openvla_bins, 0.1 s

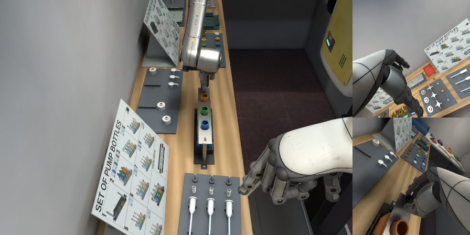R 119 -130 1214, 4 71 70, 10 -70 70, 18, tips 16 33 134, 26 68 135, 7 66 135, -11 46 60. L 160 102 417, 4 71 70, 100 0 -6, 74, tips 9 10 133, 16 -112 134, 6 -47 80, -11 -44 72. Base. Camera 1760, -4 -71 -70

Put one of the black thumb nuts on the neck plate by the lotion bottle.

128 128 128 129 142 142 8 128 130 128 128 127 128 128 127 127 128 128 128 128 128 128 128 128 128 181 128 128 128 128 128 128 128 128 128 128 128 128 128 128 128
